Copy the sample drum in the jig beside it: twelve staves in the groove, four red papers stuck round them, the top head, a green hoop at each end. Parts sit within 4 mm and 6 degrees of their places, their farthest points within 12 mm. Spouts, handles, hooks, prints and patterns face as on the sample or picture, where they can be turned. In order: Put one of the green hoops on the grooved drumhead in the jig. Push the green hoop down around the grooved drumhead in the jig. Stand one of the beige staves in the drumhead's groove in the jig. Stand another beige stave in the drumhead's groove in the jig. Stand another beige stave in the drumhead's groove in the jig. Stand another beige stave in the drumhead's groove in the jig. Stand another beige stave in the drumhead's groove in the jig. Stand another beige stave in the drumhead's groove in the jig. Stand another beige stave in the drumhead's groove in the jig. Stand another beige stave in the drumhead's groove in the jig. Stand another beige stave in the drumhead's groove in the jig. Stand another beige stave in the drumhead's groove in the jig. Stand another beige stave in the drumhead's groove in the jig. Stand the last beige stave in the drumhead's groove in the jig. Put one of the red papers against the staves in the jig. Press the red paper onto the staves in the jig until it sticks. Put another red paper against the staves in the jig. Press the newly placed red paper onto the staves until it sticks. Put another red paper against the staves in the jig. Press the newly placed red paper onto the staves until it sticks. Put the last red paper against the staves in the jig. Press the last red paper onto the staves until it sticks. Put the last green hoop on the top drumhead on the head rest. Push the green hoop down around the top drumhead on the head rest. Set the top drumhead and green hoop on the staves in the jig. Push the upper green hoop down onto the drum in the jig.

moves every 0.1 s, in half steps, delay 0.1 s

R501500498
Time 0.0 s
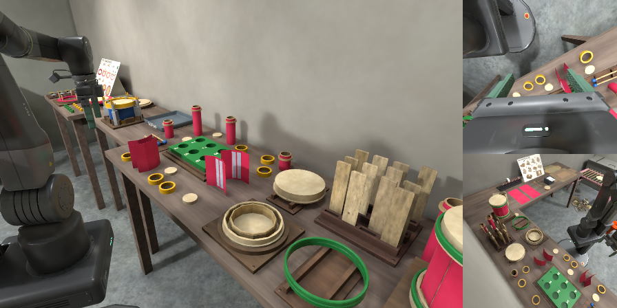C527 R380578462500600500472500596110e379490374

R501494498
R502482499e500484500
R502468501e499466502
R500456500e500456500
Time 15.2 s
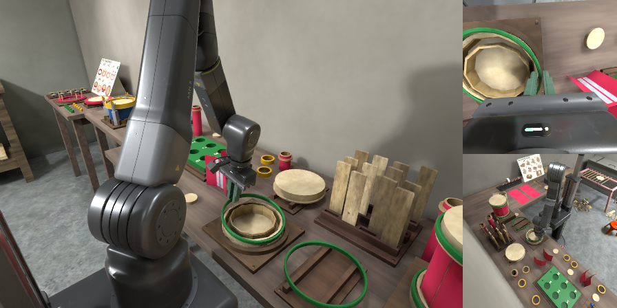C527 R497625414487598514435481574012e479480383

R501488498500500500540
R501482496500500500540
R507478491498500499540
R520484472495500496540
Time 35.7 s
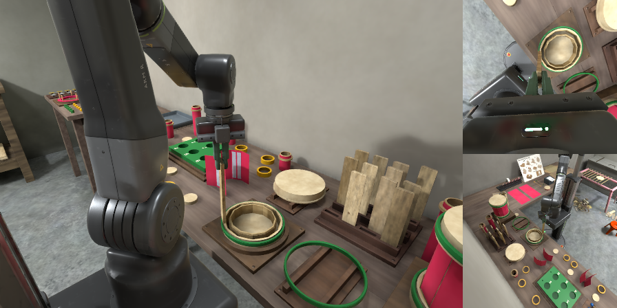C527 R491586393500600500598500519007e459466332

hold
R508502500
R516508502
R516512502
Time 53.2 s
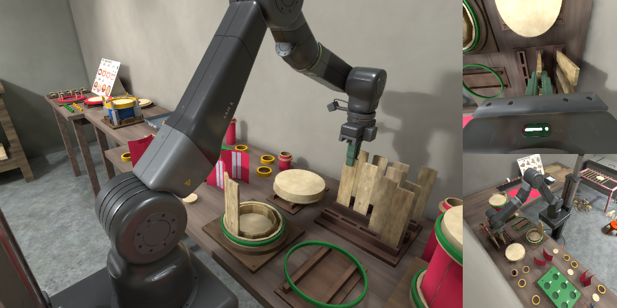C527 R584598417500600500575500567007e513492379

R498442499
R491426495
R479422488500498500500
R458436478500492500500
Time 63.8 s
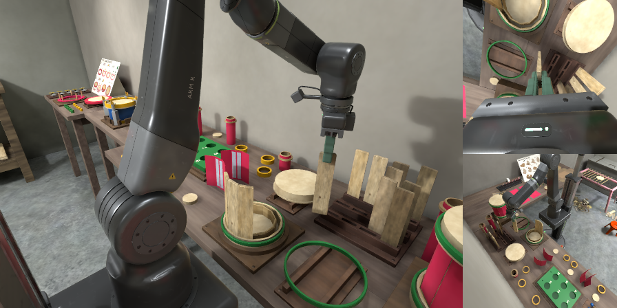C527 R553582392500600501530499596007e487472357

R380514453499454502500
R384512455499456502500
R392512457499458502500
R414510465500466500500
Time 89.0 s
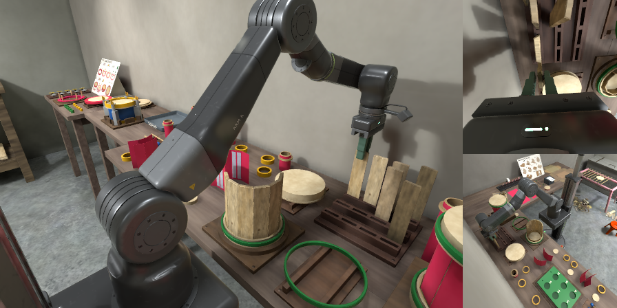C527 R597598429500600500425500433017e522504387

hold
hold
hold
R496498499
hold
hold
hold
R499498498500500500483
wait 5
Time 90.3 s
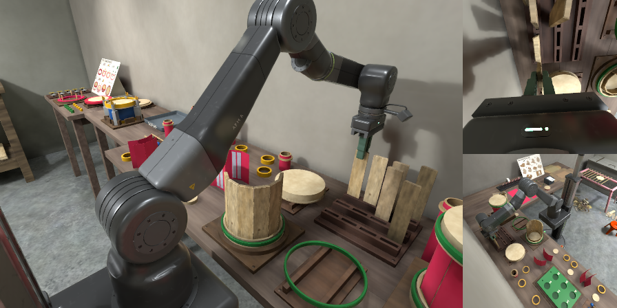C527 R597598428500600500425500433008e522504387

R498494499
R498484499
R496464499
R492442498501502498500
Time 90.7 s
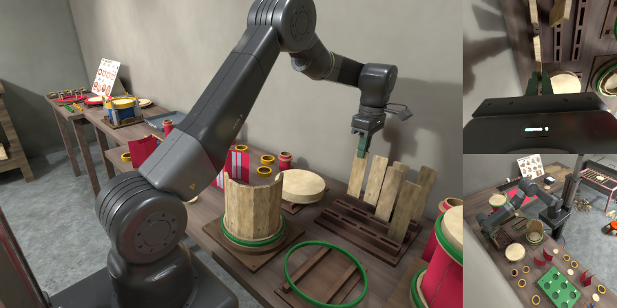C527 R597597429500600500425500433007e522503386

R479428494501506498500
R457424490500512500500
R430440484499520502500
R404466479499526502500
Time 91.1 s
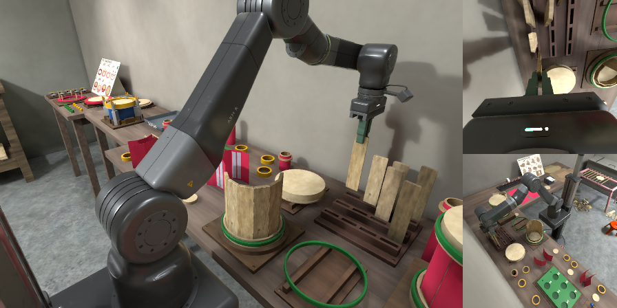C527 R592583428500600500422501437007e515496383

R388488477500532500500
R380502476500534500500
R376508475500534500500
R377510473499536502500
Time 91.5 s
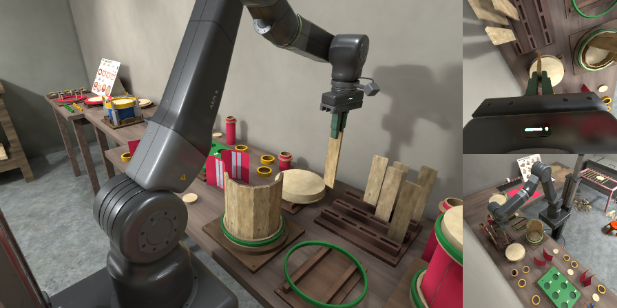C527 R569579423501600501410501456007e499482375

R375510473499536502500
R377510473499536502500
R377508473500536500500
R377508473500536500500
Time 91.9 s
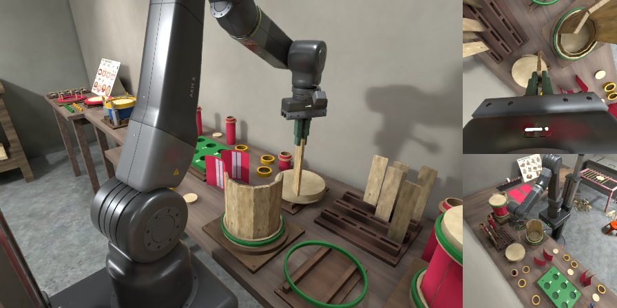C527 R542582417500600500402500482007e483473366

R377508473499534502500
R377510473501534502500
R379510474501536502500
R384508475499534502500
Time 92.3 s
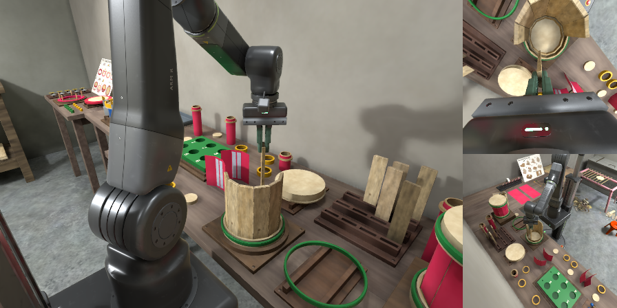C527 R516584412501600500400501508007e469468355

R402506478499528502500
R426506483500522500500
R455504491502514501500
R482500497
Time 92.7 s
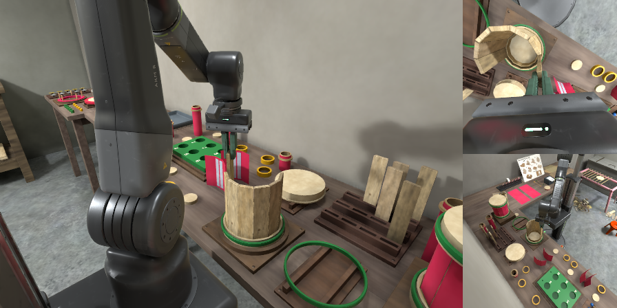C527 R494586407501600500405501530007e462466345

hold
hold
R500500500
hold
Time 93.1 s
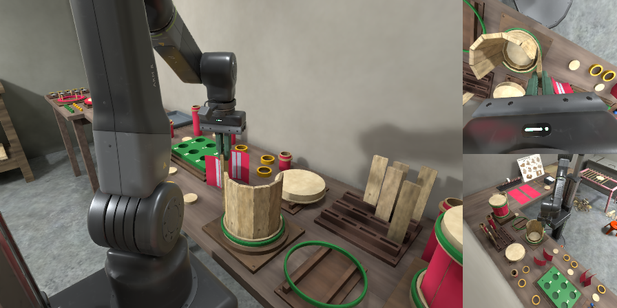C527 R492586406500600501405500532007e461466343

R500500500
hold
R502500501
hold
R500500500
hold
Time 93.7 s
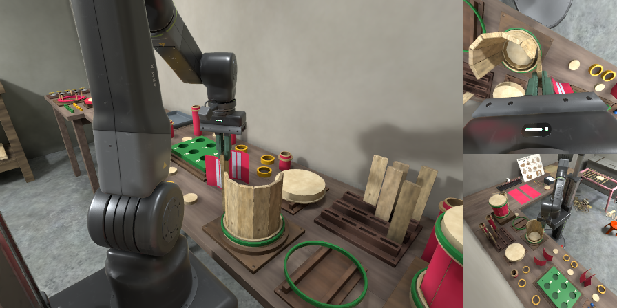C527 R492586407500600501405500532007e461466344

R501500498
R507504490500502500500
R513508483
R511510484
R507514490
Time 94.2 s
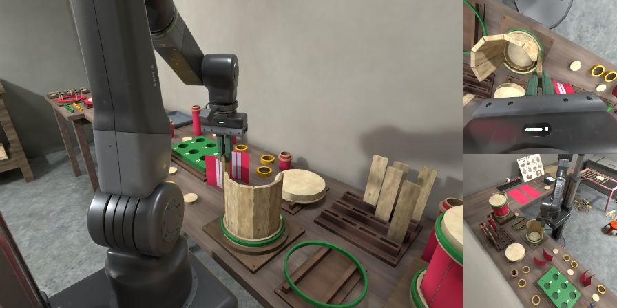C527 R493587405500600501405500533007e462466344

R502526494
R501536498
R500536500
R500530500
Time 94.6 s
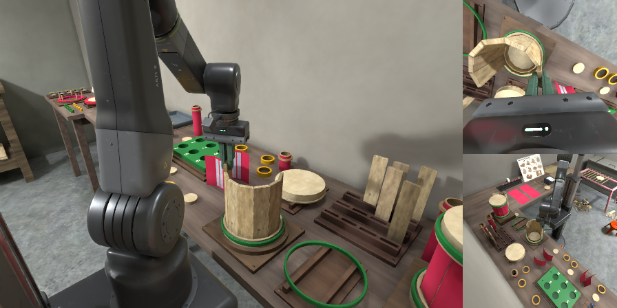C527 R494593404500600501405500533007e463467348

R501518498
hold
hold
hold
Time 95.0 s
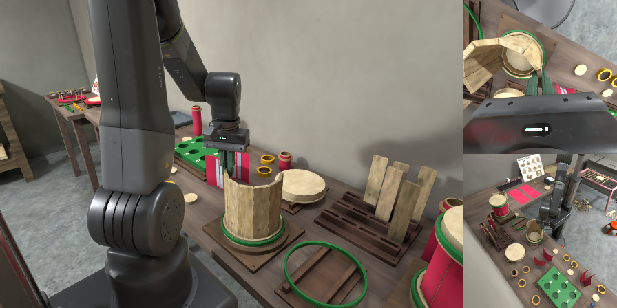C527 R494597404500600501405500533007e464467352

R500500500499500502510
hold
hold
R499500498
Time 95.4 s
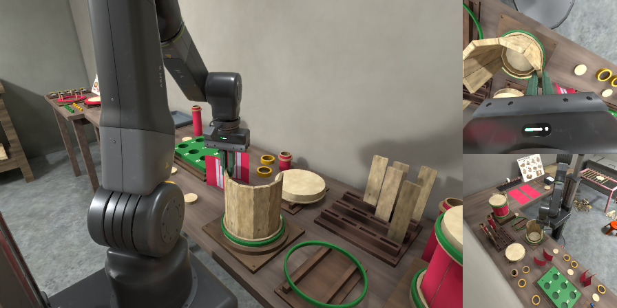C527 R494597404500600500406500533007e464467352

R499500498500500500500
hold
hold
R500492500
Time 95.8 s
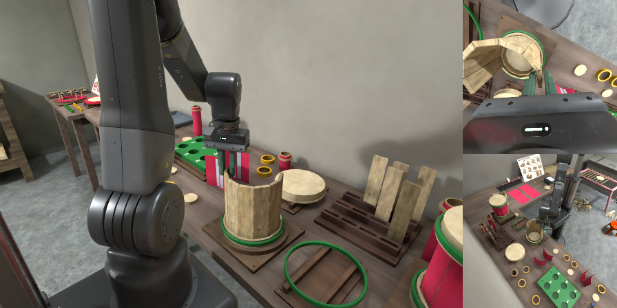C527 R494597403500600500405500533017e464467352

R500484500
R501472498
R505464497
R521464498500496500500
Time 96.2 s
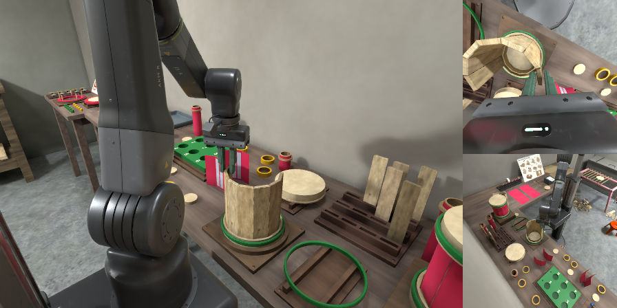C527 R494594404500600500405500533017e463467349

R544470498500490500500
R580484498500480500500
R611496498498474499500
R630502497498470499500
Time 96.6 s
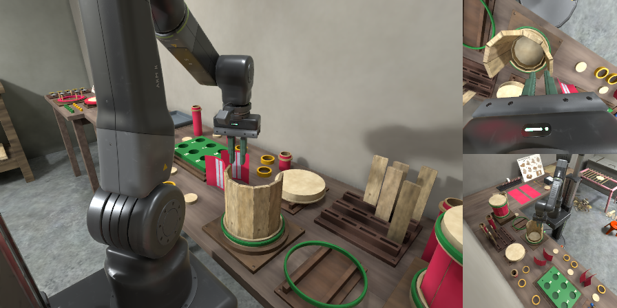C527 R504587403500600500403499525017e464467347

R634504497501468498500
R637502495501466498500
R637500495499466498500
R638502496499468498500
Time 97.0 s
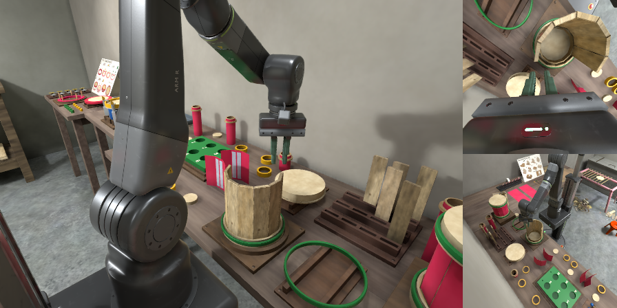C527 R532588403499600500400499502017e477470357

R637502495501468498500
R637502495500466500500
R637500495500466500500
R637502495501468498500
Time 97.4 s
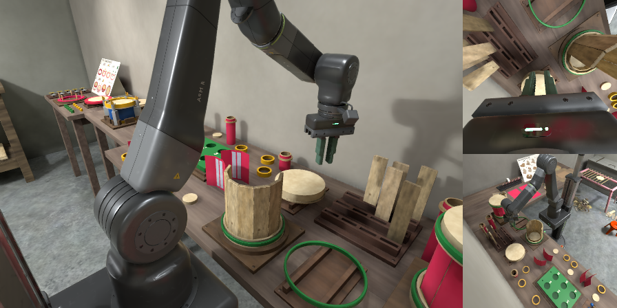C527 R562588402499600500403499477017e495477365

R635502495501468498500
R630500495499468498500
R619500497499470498500
R594500498501476498500
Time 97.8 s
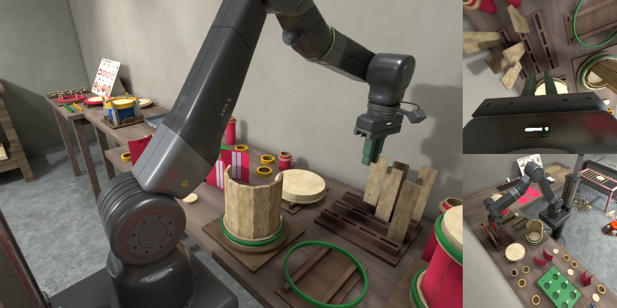C527 R592589401499600500411499454017e515489370

R565500498501484498500
R530498498501492498500
R506498500
hold
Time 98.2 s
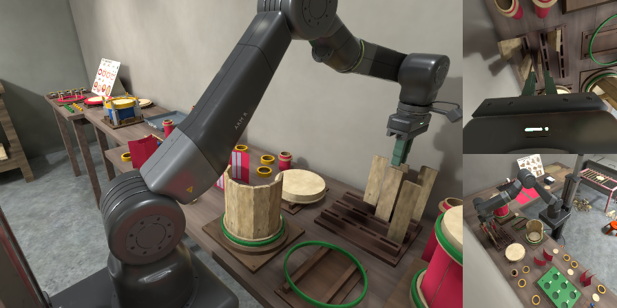C527 R607589401499600499418499443017e525497372

hold
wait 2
R496496501
hold
hold
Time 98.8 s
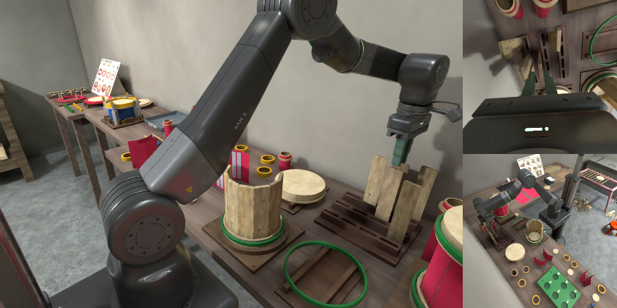C527 R607589401500600500418500443017e525497372

hold
R496522499
R497542497
R497546497
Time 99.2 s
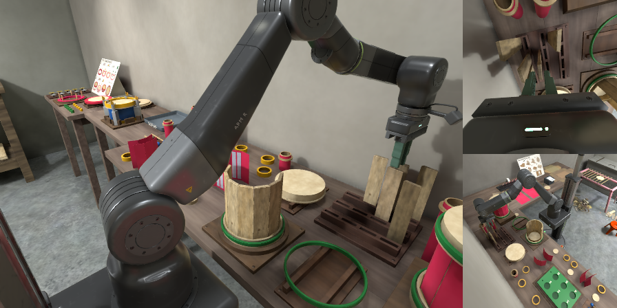C527 R607592401500600500418500443017e525497372

R496536499
R498520499
R498506499
hold
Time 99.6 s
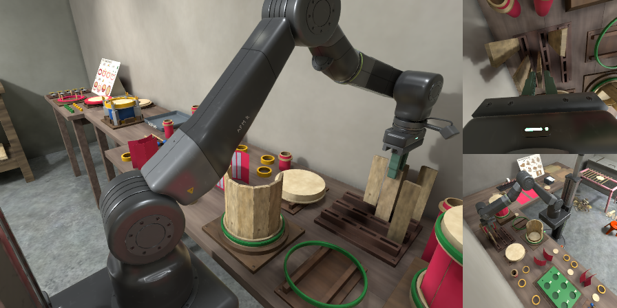C527 R607599401500600500418500443017e527500373

hold
R498498499500500500483
hold
hold
hold
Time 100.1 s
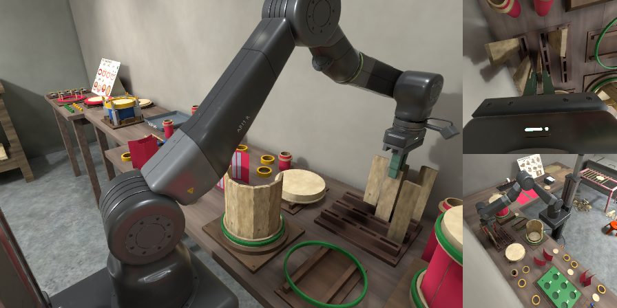C527 R607599401500600500418499443008e527500373

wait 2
R496492499
R496484499
R496464501
R494442500500502500500
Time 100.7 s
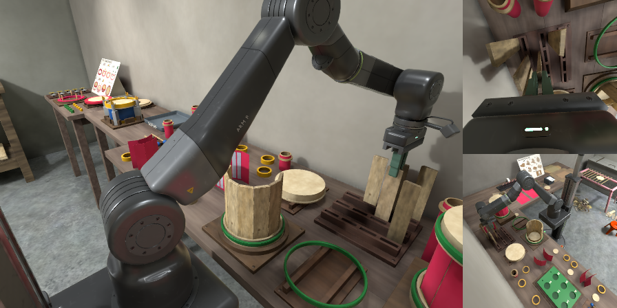C527 R607597400500600500418500443007e527499373

R479420502500508500500
R457404506500516500500
R429414509500526500500
R403442512500536500500
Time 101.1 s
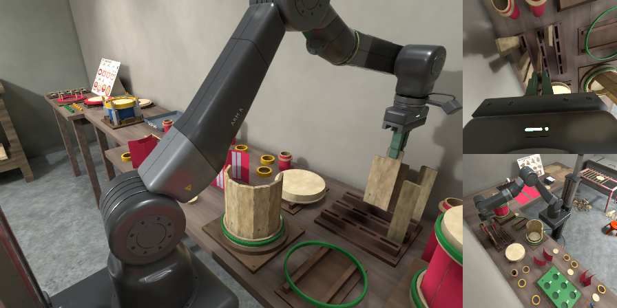C527 R602581401500600500415500448007e520492370

R385474515500544500500
R377496517500548500500
R372512518500550500500
R370518517499550502500
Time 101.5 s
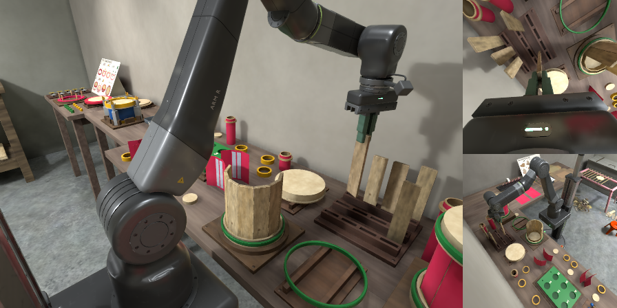C527 R579574404501600500403500477007e502480366

R371518515501550502500
R373518516502550501500
R373518516500550500500
R373518516499550502500
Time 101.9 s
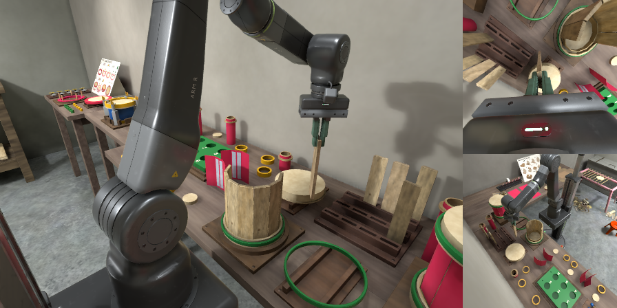C527 R551578408500600500401500515007e485473362

R373518516501550502500
R373518516502550501500
R375518516500548500500
R379516516499546502500
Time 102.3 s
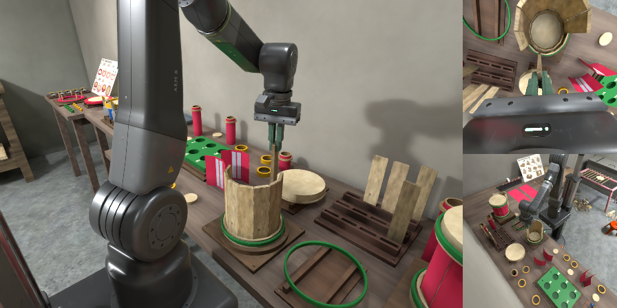C527 R524583412501600500413501550007e473469357

R398514515501542502500
R422512511501532502500
R452508507499520502500
R480502503
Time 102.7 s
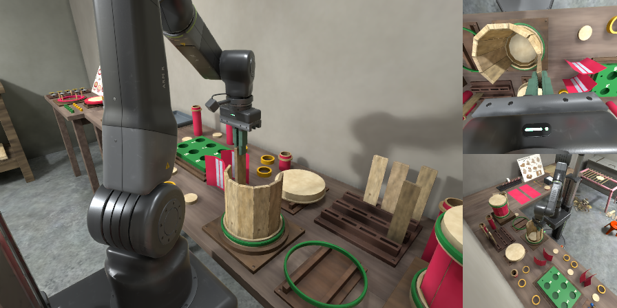C527 R501586415500600500432500573007e465468354

hold
R502498501502500501500
hold
hold
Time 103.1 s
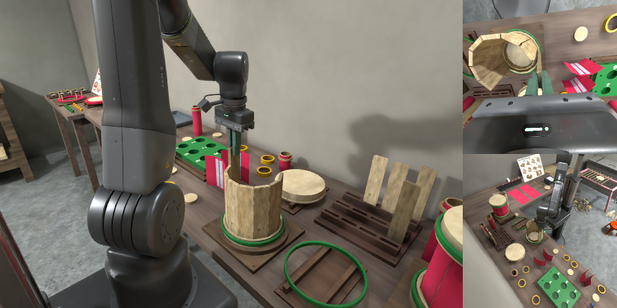C527 R499587415500600500435500576007e465468354

hold
hold
R502500499
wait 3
R502502486
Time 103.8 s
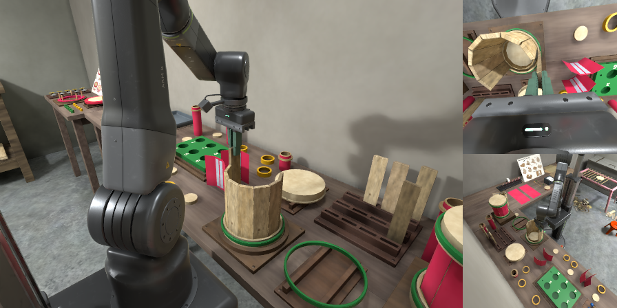C527 R499587415500600500435500576007e465468354

R503506476
R502512480
R499516487
R500526494
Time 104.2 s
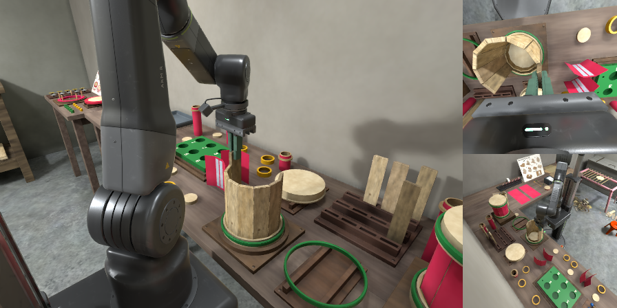C527 R499589412500600500435500576007e465467352

R501534498
R501536498
R501530498
R501518498
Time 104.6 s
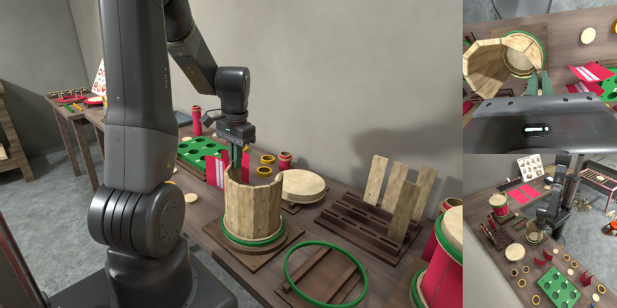C527 R500596411500600500435500576007e466469357

hold
hold
R499500498500500500510
hold
hold
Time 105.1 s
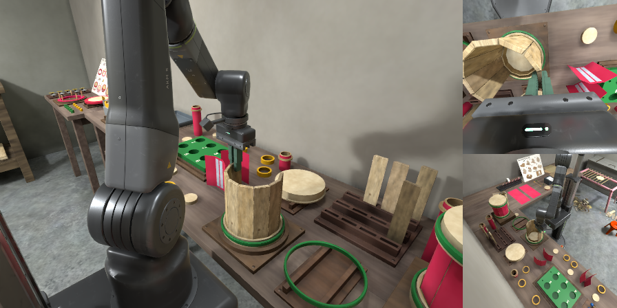C527 R500597411500600500435500576007e467469359

hold
R500500500
hold
R501498498
